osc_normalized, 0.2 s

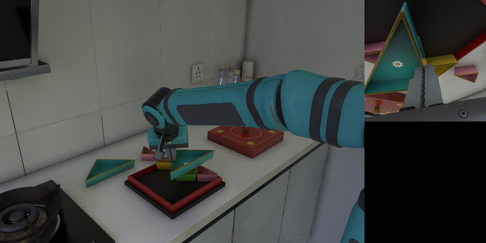R 607 80 111, 40 -26 -88, 40 91 -8, 2. Camera -181 382 587, 85 -36 -39, -39 -92 0

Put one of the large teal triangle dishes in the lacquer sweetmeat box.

[-0.146, 0.029, -0.077, 0.000, 0.000, 0.000, 1.00]
